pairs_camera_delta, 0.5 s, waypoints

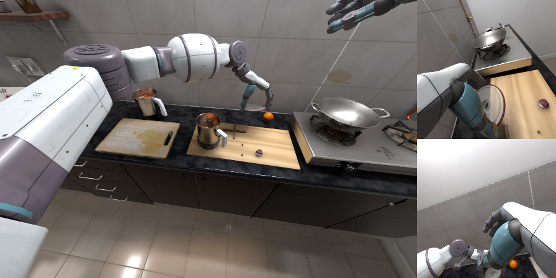R 300 -279 321, -69 7 72, 41 -78 47, 51, tips 21 22 153, 34 94 155, 9 94 154. L 225 -153 671, 5 81 59, -99 13 -10, 107, tips 21 5 153, 30 -120 154, 6 -125 155. Base. Head 10 47. Camera 547, 0 -68 -73

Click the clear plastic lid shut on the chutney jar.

R: position x=+0 y=+0 z=+0 grip=-1 thumb thumb_x=+0 thumb_y=+0 thumb_z=-1 index index_x=+0 index_y=+0 index_z=+0 middle middle_x=+0 middle_y=+0 middle_z=+0 | L: position x=+29 y=+9 z=-67 rotation rx=-23.7 ry=-2.2 rz=-19.2 grip=-15 thumb thumb_x=+0 thumb_y=-10 thumb_z=+2 index index_x=-1 index_y=+10 index_z=+1 middle middle_x=+0 middle_y=+0 middle_z=+0 | base forward=+0 left=+0 turn_left=+0.0
